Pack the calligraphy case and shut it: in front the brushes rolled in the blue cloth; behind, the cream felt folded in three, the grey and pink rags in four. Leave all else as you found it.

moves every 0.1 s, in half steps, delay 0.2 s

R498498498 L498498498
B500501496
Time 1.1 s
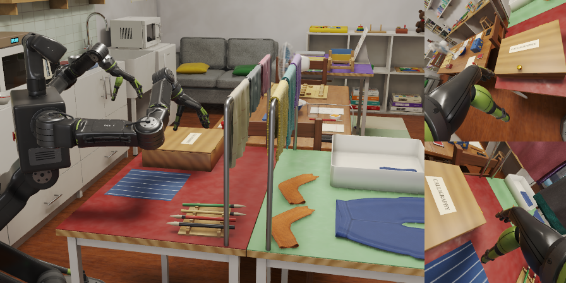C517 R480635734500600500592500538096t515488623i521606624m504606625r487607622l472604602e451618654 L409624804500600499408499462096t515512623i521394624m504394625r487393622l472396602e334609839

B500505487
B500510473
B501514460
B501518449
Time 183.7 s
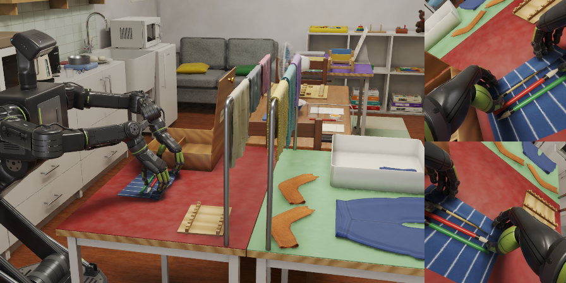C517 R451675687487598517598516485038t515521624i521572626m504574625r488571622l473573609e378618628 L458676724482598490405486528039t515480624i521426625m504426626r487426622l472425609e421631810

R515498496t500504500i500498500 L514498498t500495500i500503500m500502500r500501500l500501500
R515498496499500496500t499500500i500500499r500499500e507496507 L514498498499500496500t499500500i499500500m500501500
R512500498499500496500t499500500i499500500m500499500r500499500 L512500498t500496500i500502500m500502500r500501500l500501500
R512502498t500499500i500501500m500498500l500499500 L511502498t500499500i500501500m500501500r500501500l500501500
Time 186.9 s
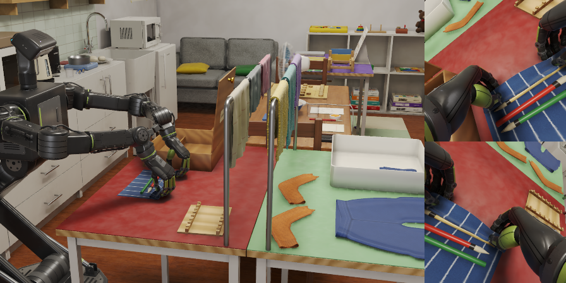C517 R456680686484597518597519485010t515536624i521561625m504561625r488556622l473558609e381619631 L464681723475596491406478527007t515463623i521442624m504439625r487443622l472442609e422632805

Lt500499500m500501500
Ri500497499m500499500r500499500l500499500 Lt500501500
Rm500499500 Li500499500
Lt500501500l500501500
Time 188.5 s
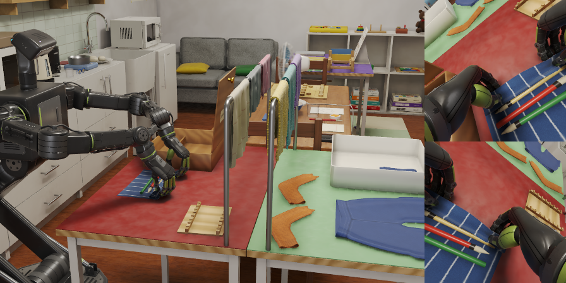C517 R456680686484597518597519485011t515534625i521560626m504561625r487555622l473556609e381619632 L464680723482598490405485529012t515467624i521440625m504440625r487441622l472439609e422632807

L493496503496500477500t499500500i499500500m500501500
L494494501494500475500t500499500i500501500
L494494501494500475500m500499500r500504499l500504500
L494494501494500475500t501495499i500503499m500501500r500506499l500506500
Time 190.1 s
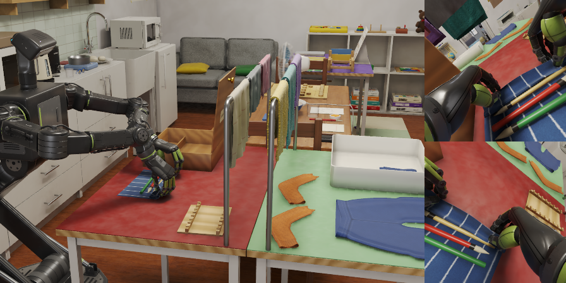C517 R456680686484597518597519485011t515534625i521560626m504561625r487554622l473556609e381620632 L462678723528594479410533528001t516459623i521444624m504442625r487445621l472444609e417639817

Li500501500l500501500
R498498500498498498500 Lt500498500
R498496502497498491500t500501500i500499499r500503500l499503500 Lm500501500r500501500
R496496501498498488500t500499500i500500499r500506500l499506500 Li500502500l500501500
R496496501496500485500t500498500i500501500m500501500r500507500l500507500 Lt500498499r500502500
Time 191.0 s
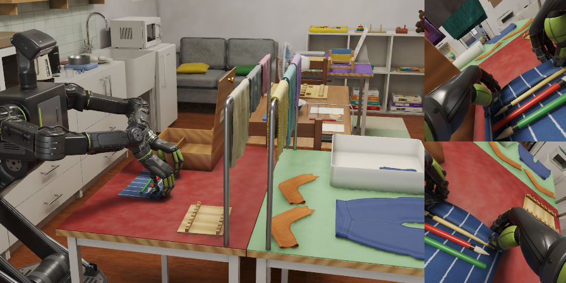C517 R456679686497599515599505485013t515533625i521561625m504561625r487561622l473563609e378620628 L462678723528594479410533528000t516458623i521445625m504444624r487448621l472446609e417639817

R491496503494500477500t500501500i500498500m500498500r500499500l500499500 Lt500497499
R491496503496500477500m500499500
R494496501496500477500t501504499r500494500l500494500
R493496503495500479500t501508498i500497499m500498499r500494500l500494500
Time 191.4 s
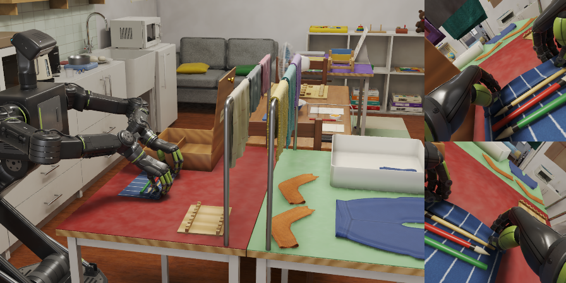C517 R456679686516598510598485485011t515533625i521560625m504560625r487561622l472563609e375623625 L462678723528594479410533528000t515458623i521445625m504444625r487448621l472447609e417639817

R494496501495500481500t501508498l500495500
R494496501497500483500 Lt500498500
R494498501498500488500i500499500r500499500
R496498501497500491500i500499500l500499500
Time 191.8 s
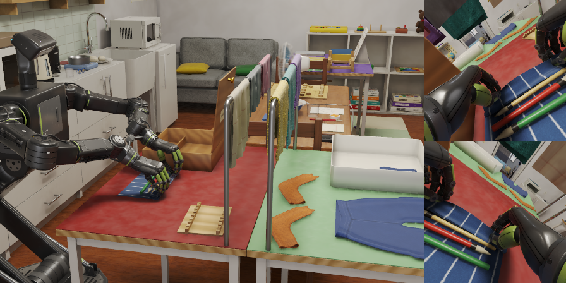C517 R455678686531595507595471486001t516541623i521557625m504558624r487555622l472557609e373626624 L462678723528594479410533528000t515458623i521445625m504444625r487448621l472447609e417639817

R496498501499500496500r500499500 Li499502500
Rt500501500i500499500m500499500 Lt500499500i499501500r500501500
Lt500501500l501501500
Rr500499500l500499500
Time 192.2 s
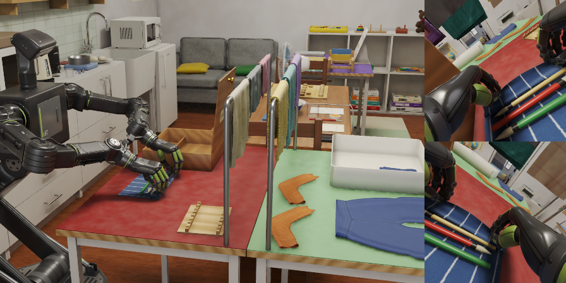C517 R455678686534594507593467486000t516542623i521556625m504558624r487554622l473556609e372627623 L462678723528594479410533528000t515458623i521445625m504444625r487449621l472447609e417639817

Rt500502499i500498499m500499500
hold
Lt500501501
hold
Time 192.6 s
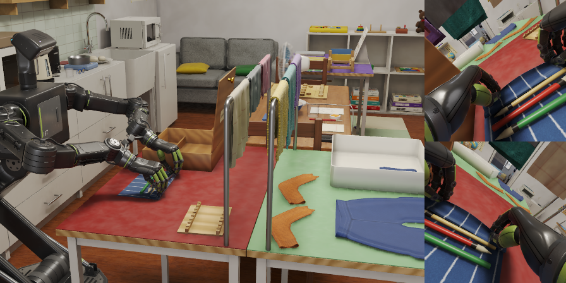C517 R455678686534594507593467486000t516542623i521556625m504557624r487553622l473555609e372627623 L462678723528594479410533528000t515459623i520446625m504444625r487449621l473447609e417639817

hold
hold
hold
Lr500501500l500501500
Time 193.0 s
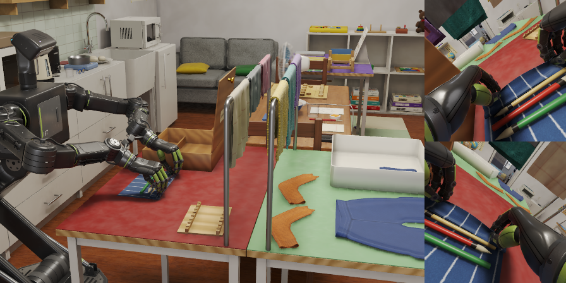C517 R455678686534594506593467486000t516542622i521556624m504556624r487553622l473555609e372627623 L462678723528594479410533528000t515460624i520446625m504444625r487449621l473447609e417639817

hold
hold
hold
hold
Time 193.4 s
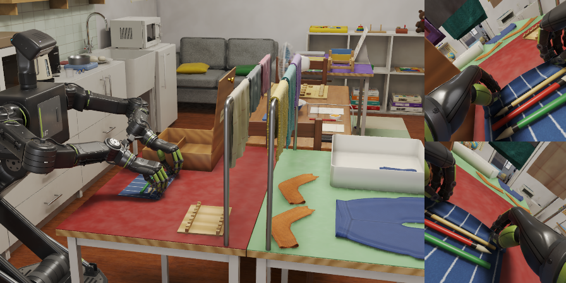C517 R455678686534594506593467486000t516542622i521556624m504556624r487553622l473555609e372627623 L462678723528594479410533528000t515460624i520446625m504444625r487450621l473448609e417639817

hold
hold
hold
hold
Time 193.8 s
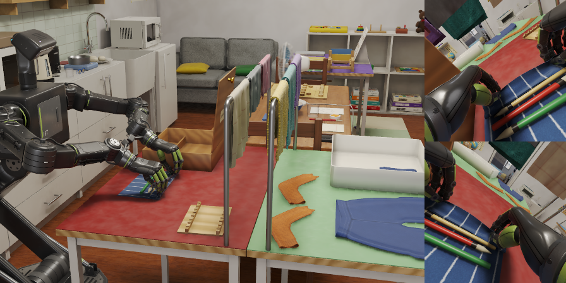C517 R455678686534594506593467486000t516542622i521556624m504556624r487553622l473555609e372627623 L462678723528594479410533528000t515460624i520446625m504444625r487450621l473448609e417639817

hold
hold
hold
hold
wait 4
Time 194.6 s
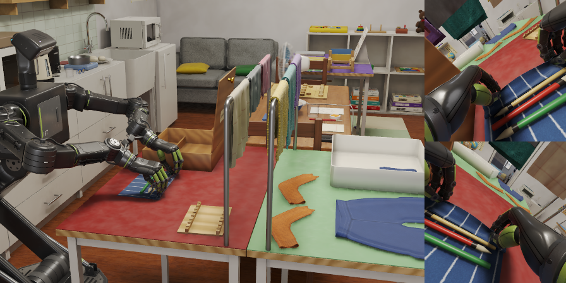C517 R455678686534594506593467486000t516542622i521556624m504556624r487553622l473555609e372627623 L462678723528594479410533528000t515460624i520446625m504444625r487450621l473448609e417639817

hold
hold
hold
hold
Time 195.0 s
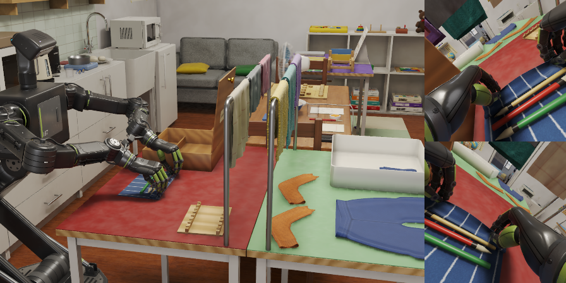C517 R455678686534594506593467486000t516542622i521556624m504556624r487553622l473555609e372627623 L462678723528594479410533528000t515460624i520446625m504444625r487450621l473448609e417639817

hold
hold
hold
hold
hold
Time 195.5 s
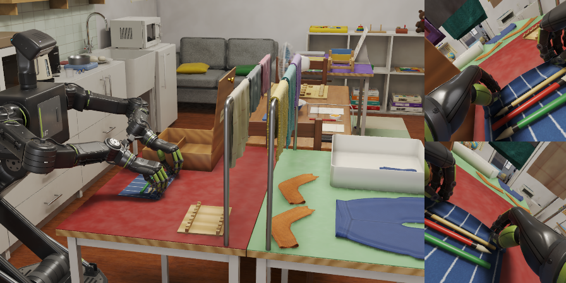C517 R455678686534594506593467486000t516542622i521556624m504556624r487553622l473555609e372627623 L462678723528594479410533528000t515460624i520446625m504444625r487450621l473448609e417639817

hold
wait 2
Lt501498499m500501500
Rt500503500 Lt501494498i500503499m500502500
Rm500499500 Lt501493498i500504499
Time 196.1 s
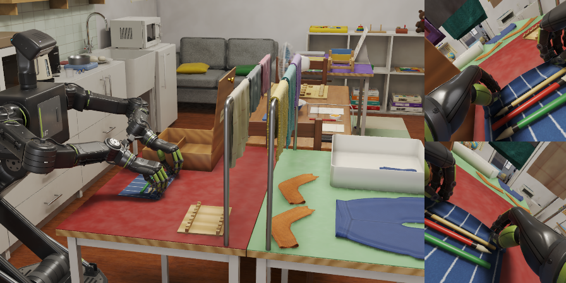C517 R455678686534594506593467486000t516542622i521556624m504556624r487553622l473555609e372627623 L462678723528594479410533528000t515460624i520446625m504445625r487450621l473448609e417639817

Rt500503499 Lt501494498
Ri499497500r500499500l500499500
Lt501494498m500501499
hold
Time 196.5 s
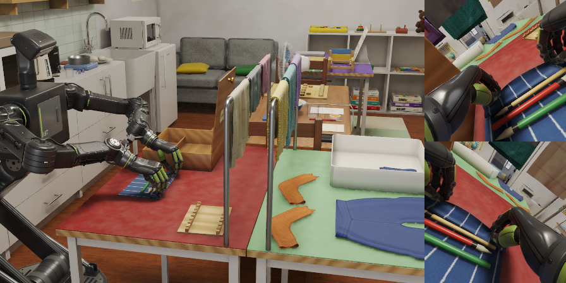C517 R455678686534594506593467486000t515543623i521556625m504556624r487553622l473555609e372627623 L462678723528594479410533528000t515457623i521446625m504446625r487450621l473448609e417639817

Rt501503499i500497499m500499500
R498496502r500499500 L498496502m500501500
R498494502500500502500 L498494502500500502500
R498490500501500504500l500499500 L498490502501500504500
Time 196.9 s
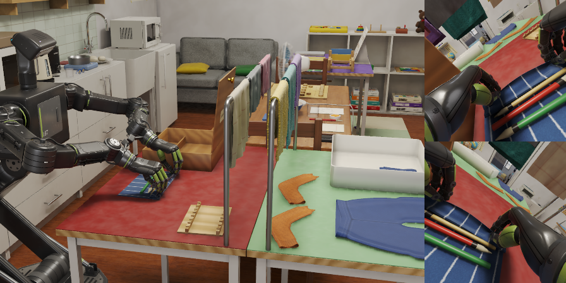C517 R455678686534594506593467486000t515543623i521555625m504555624r487552622l473554609e372627623 L462678723528594479410533528000t515457623i521446625m504446624r487450621l473448609e417639817

R498488500503500507500 L498488500501500506500
R498488500503500509500 L496488499501500508500e507480495
R498488502501500506500 L496488501503500509500e507480497
R498490502501500506500 L498488502
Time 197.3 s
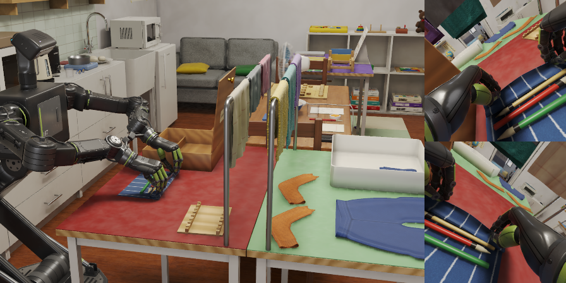C517 R454676686529595508595472486000t515543623i521555625m504555624r488551622l473553609e372625623 L462676723523595480408528528000t515457623i521446625m504447624r487450621l473448609e418637816

R498492502 L498492500501500504500
hold
R498496502
hold
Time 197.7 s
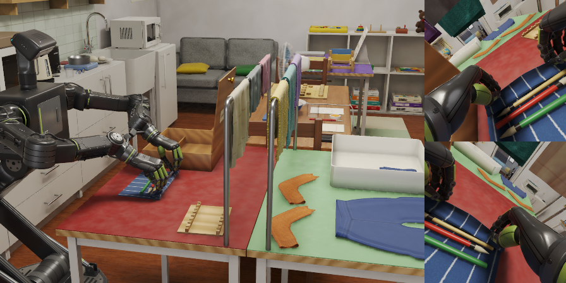C517 R454675686527596508596474486000t515543623i521555625m504555624r488551622l473553609e373624624 L462675723520596481407525528000t515457623i521446625m504447624r487450621l473448609e419635816

hold
hold
hold
R498492500 L498492502
R498486500 L498486502
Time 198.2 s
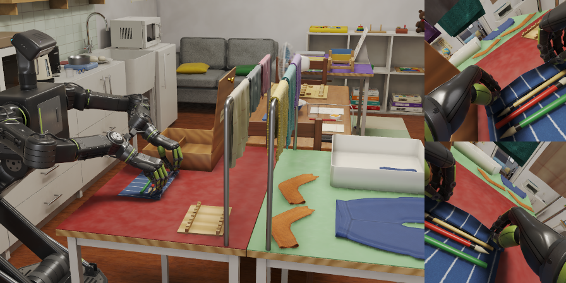C517 R454675686527596508596474486000t515543623i521555625m504555624r488551622l473553609e373624624 L462675723520596481407525528000t515457623i521446625m504447624r487450621l473448609e419635816

R498480500 L498480502
R498478500 L496478501
R498474500e502478500 L496476501
R496472501e502476500 L495474503
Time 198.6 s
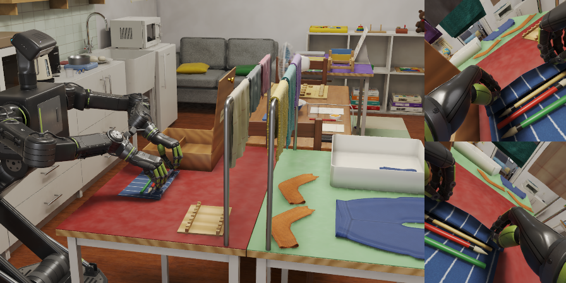C517 R454672686527596508596474486000t515543623i521555625m504555624r488551622l473553609e372622623 L462672723520596481407525528000t515457623i521446625m504447624r487450621l473448609e419634816

R496472501e498486498 L493472503
R496472501 L491470503
R491472503500500502500 L489472502
R488470502 L487472504
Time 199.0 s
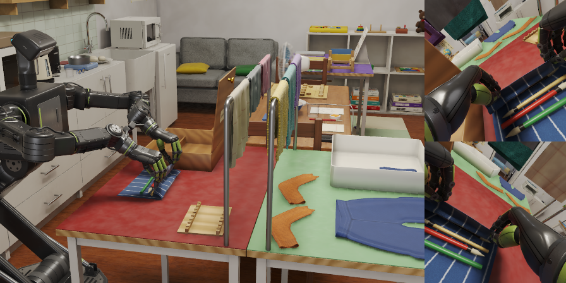C517 R454667686527596508596474486000t515543623i521555625m504555624r488551622l473553609e372618623 L461667724520596481407525528000t515457623i521446625m504447624r487450621l473448609e419631816

R485474504 L485478504
R481484505 L481486503
R479492505 L479496505
R477500504 L477502506
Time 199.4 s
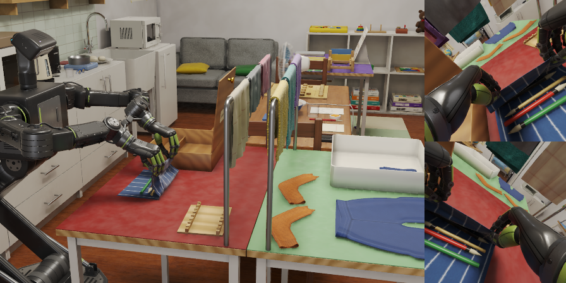C517 R450661687526596508596475486000t515543623i521555625m504555624r488551622l473553609e371615622 L458662725520596481407525528000t515457623i521446625m504447624r487450621l473448609e419629817

R475506506 L475508506
R475510506 L475510506
R477512506 L477512504
R477512506 L479514505
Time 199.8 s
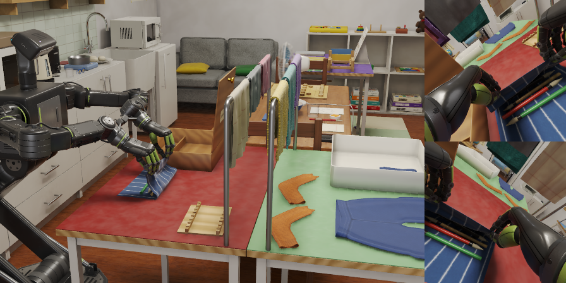C517 R446662688526596508596475486000t515543623i521555625m504555624r488551622l473553609e370616621 L453663725520596481407525528000t515457623i521446625m504447624r487450621l473448609e418631819

R479516505 L481516505
R481518505 L481518505e497504504
R485516504 L485516504
R487514504 L489512502
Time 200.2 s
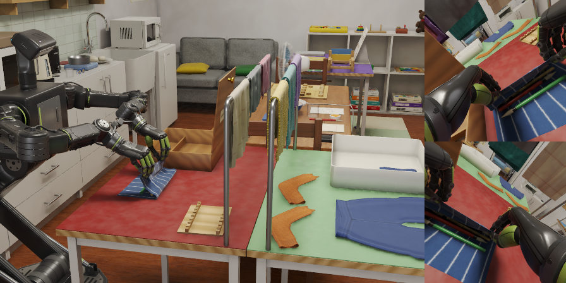C517 R442666689526596508596475486000t515543623i521555625m504555624r488551622l473553609e369618620 L449667726520596481407525528000t515457623i521446625m504447624r487450621l473448609e418632820

R489512502 L491512503
R494508501 L494506501
L496502501
hold
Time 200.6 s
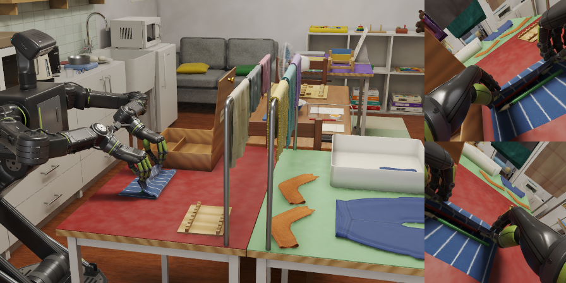C517 R439669689526596508596475486000t515543623i521555625m504555624r488551622l473553609e369620620 L447670727520596481407525528000t515457623i521446625m504447624r487450621l473448609e417634820

hold
L498498500
hold
hold
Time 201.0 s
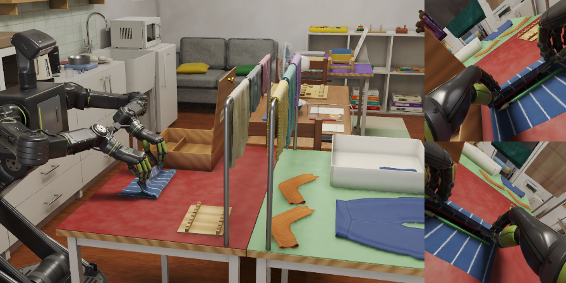C517 R439669689526596508596475486000t515543623i521555625m504555624r488551622l473553609e369620620 L447670727520596481407525528000t515457623i521446625m504447624r487450621l473448609e417634820

hold
hold
hold
hold
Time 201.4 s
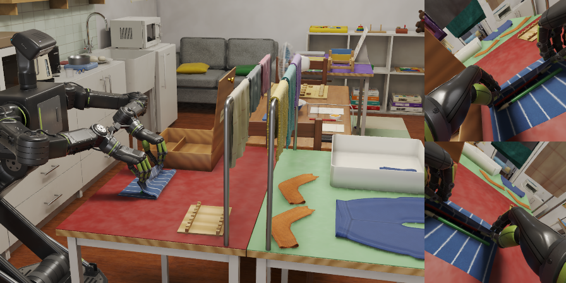C517 R439669689526596508596475486000t515543623i521555625m504555624r488551622l473553609e369620620 L447670727520596481407525528000t515457623i521446625m504447624r487450621l473448609e417634820

hold
hold
R496502501 L496502501
R493506503 L494504501
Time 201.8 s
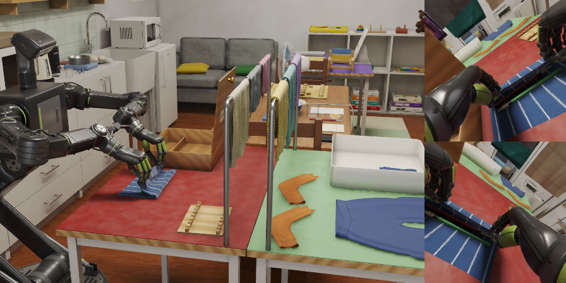C517 R439669689526596508596475486000t515543623i521555625m504555624r488551622l473553609e369620620 L447670727520596481407525528000t515457623i521446625m504447624r487450621l473448609e417634820

R491510503 L491508503
R489512504 L489512502
R487514504 L488514502
R487514504 L485514504
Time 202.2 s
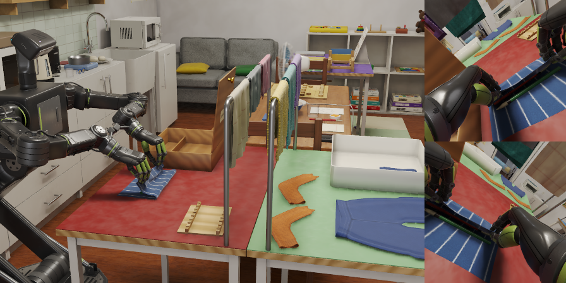C517 R438671690526596508596475486000t515543623i521555625m504555624r488551622l473553609e368622620 L445672727520596481407525528000t515457623i521446625m504447624r487450621l473448609e417635820

R486514502 L485516504
R485514504 L485516504
R487514504 L485512504
R489510504 L489510504
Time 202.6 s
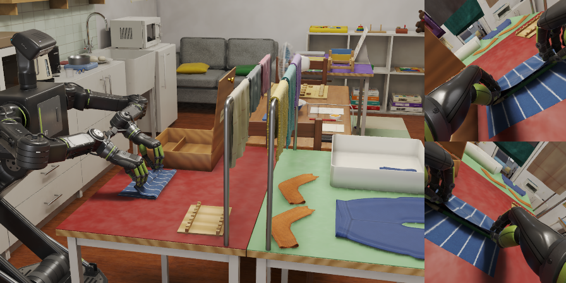C517 R436675690526596508596475486000t515543623i521555625m504555624r488551622l473553609e368624620 L443676728520596481407525528000t515457623i521446625m504447624r487450621l473448609e416638821

R491506503 L491508503
R494504501 L494504501
hold
hold
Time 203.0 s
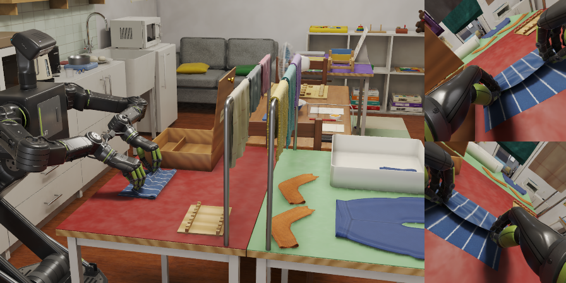C517 R434677691526596508596475486000t515543623i521555625m504555624r488551622l473553609e368625620 L441678728520596481407525528000t515457623i521446625m504447624r487450621l473448609e415639821

hold
hold
Rt501500500i500499499m500501500r500503500l500503500 Lt500499499i500502499m500499500r500497501l499497500
Rt500494501i500503500m500504501r500507500l500506500 Lt500506501i500497500m500495501r500492501l499492500
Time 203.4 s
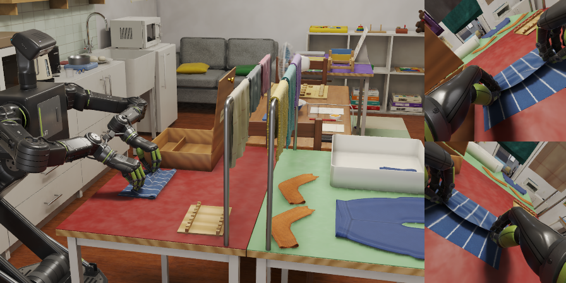C517 R434678691526596508596475486000t515543623i521555625m504555624r488551622l473553609e368625620 L440678728520596481407525528000t515457623i521446625m504447624r487450621l473448609e415639821

Rt500491502i500505501m500505501r500508500l500507500 Lt500509501i500494500m500493501r500491500l500491500
Rt500492502i500505501r500507500l500506500 Lt500509501r500492500
Rm500502500l500504500 Ll500495500
Rt500498500i500501500
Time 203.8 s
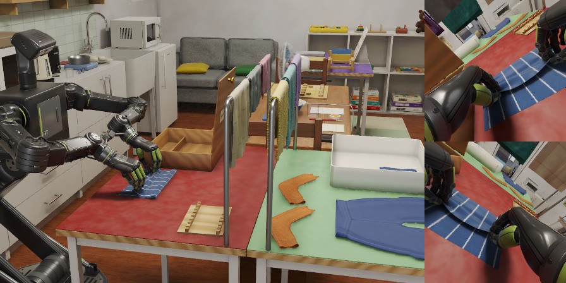C517 R434677691526596508596475486009t515535624i521560626m504559625r488559622l473560609e368625620 L441678728520596481407525528009t515465624i521441625m504440625r487441621l472440609e415639821

hold
hold
hold
hold
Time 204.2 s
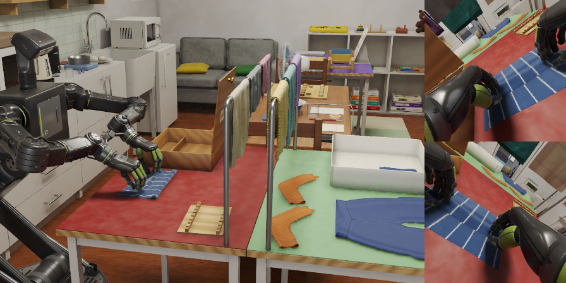C517 R434677691526596508596475486012t515533624i521561626m504560625r487561622l473562609e368625620 L441678728520596481407525528012t515467624i521440625m504440625r487439622l472437609e415639821

hold
hold
hold
hold
hold
